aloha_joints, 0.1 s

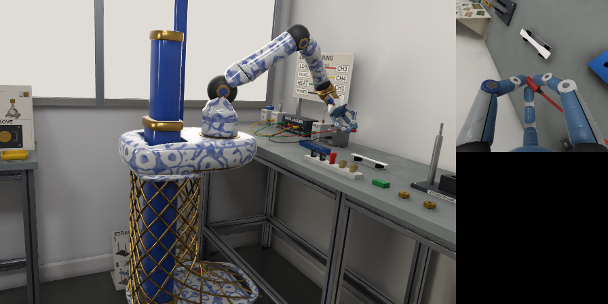R joints 21 47 38 93 101 -82 134, 579 -151 959, 6 -77 -64, -4 64 -77, 13, tips 0 -19 146, 14 3 145, -10 0 142. Torso joints 525. Base. Camera -555 -1274 1190, 45 86 -23, 89 -44 7
[0.375, 0.818, 0.663, 1.627, 1.757, -1.438, 2.342, 0.09, 0.000, -0.019, 0.146, 0.014, 0.003, 0.145, -0.010, 0.000, 0.142, 0.525, 0.000, 0.000, 0.000]

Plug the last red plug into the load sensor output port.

[0.372, 0.796, 0.670, 1.616, 1.777, -1.455, 2.317, 0.00, 0.000, -0.019, 0.146, -0.001, 0.001, 0.138, 0.004, 0.000, 0.134, 0.525, 0.000, 0.000, 0.000]
